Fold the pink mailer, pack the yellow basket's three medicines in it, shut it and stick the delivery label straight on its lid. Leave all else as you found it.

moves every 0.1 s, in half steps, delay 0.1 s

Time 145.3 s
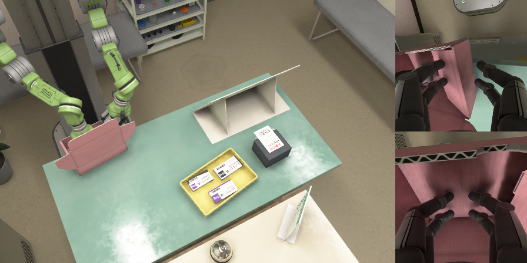C558 R399847442515596476585500552025t518480647i518521647m482521646r482479646e329792503 L421839468474594480588532535054t518534647i518464646m482467647r482534647e408791551

L503522511503484472500
L505518512505484473500i500504500
L508516511506486476500
L507510508i500505500
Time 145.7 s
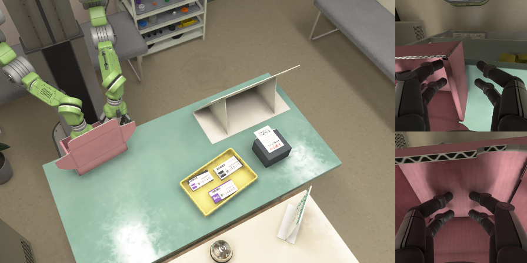C558 R399847442515596476585500552026t518479647i518521647m482521646r482479646e329792503 L422842470494598480588514545055t518534647i518463646m482466647r482534647e406793556

Rt500489502 Li500506500
L502504501
Ri500510502 Li500507500
Rt500500501i500500501m500497500r500503500 L502504501503500499500t500497500i500502500m500504500r500496500
Rt500505500i500495500m500496500r500505500 L500506500504498497500t500495500i500501500m500505500r500495500
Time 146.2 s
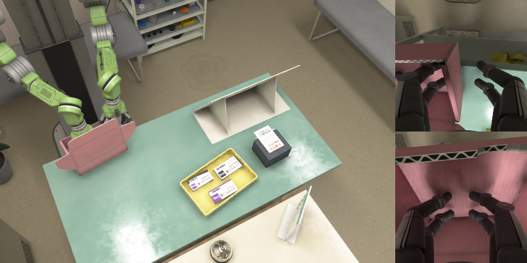C558 R399847442515596477585499553028t518477647i518522647m482521646r482479646e329792503 L423843471498598480587511547054t518534647i518463647m482466647r482534647e406793557

Rt500506500m500496500 L496508500502496496500t500495500i500500499m500505500r500495500
Rt500506500i500494500m500495500r500505500 L494508499502494496500t500495500i500501500m500500499r500495500
Rt500507499m500495500r500505500 L494508499502494496500t500495500m500499500r500494500
Rt500507499r500505500 L495508497502496496500t500495500r500494500
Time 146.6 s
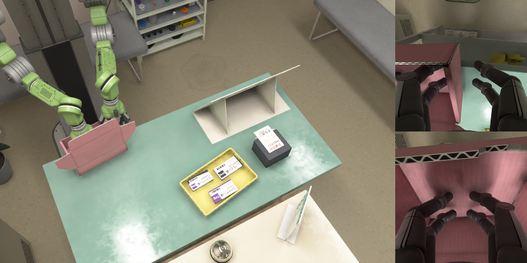C558 R399847442515596476585500553026t518480647i518522647m482516646r482485647e329792503 L422844471502598481586508550049t518527647i518463646m482468647r482528647e406793557

Rt500507499i500498499m500495500r500505500 L495508497502496496500t500495500i500501500r500494500
Rt500506500m500495500r500505500 L493506496502494496500t500495500i500501500r500494500
Rm500495500r500505500 L493506496502494496500t500495500r500494500
Rt501505500i500499500m500495500r500505500 L493504496502496496500t500495500r500494500
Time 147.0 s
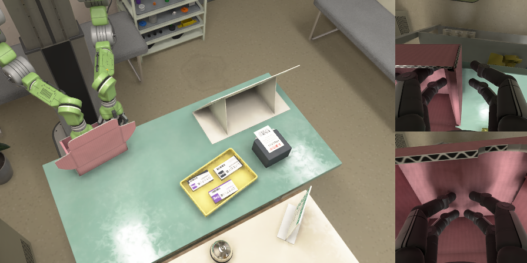C558 R399848442515596476585500553020t518486647i518522646m482511647r482490647e329792503 L421845470505598482584506554043t518521647i518463647m482466647r482521647e406793556

Rt501505500i500500501m500495500r500505500 L495504497502496496500t500495500r500494500
Rt501505500m500495500 Lt500495500r500494500
R500516504t501506500 Lt500495500r500494500
R499498506500496500500 L502502501t500495500r500494500
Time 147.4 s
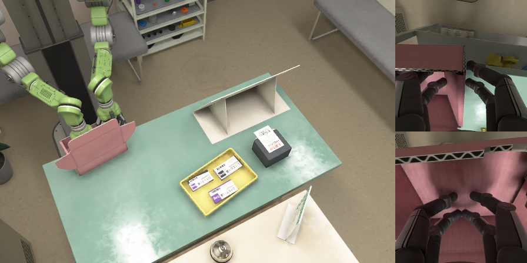C558 R398847441515596476585500553019t518488647i518523647m482507647r482493647e329792503 L420845470507598483583504555036t518515647i518463647m482466647r482514647e406793556

R503474508505492498500t501507499 Lt500495500r500499499
R511446510514492494500t500505498i500492498m500491496r500509496 L500506500t500496498i500507499m500508499r500492497
R515432514524492492500t500512494i500479492m500479489r500521489 L500508500t500489495i500521496m500521495r500481491
R520430517531494491500t500518489i500469485m500469480r500531480 L499510502t500482490i500532491m500532489r500471484
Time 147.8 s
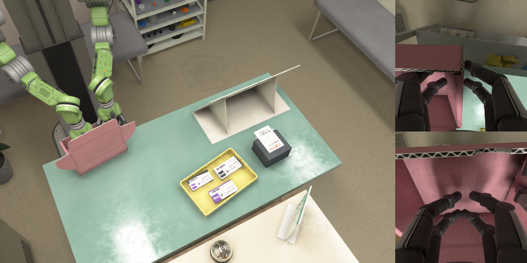C558 R400841443518597484582494557007t519496646i518518646m482506647r482494647e330788502 L420846470507598483583504555029t518510646i518465646m482469647r482510646e406793556

R533436519535494489500t500517489i500473486m500467478r500533478 L497510501t500483490i500530490m500531488r500472483
R551448519531496487500t500515491i500477488m500468479 Lt500484491i500527491
R565462522526498489500 Lt500486492i500522493m500525491r500474485
R573472524522498489500t500511493i500483491m500473483r500528483 Lt500488495i500516495m500521493r500477488
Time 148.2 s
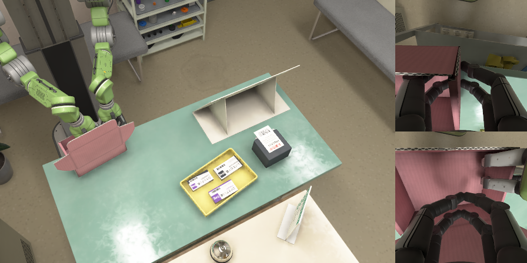C558 R409829448526596506579475556000t519500643i518510643m482505647r482495647e338781494 L420847470507598483583504556004t518501641i518481643m482482643r482501642e406794556

R571480523518498487500t500504497i500492497m500482490r500518490 Lm500521492r500478488
R558490523512498490500t500497501i500502501m500493496r500508496 Lt500489495
R542500519507500495500t500495502i500506502m500497498r500504498 Li500518494m500523491
R529508517504500497500
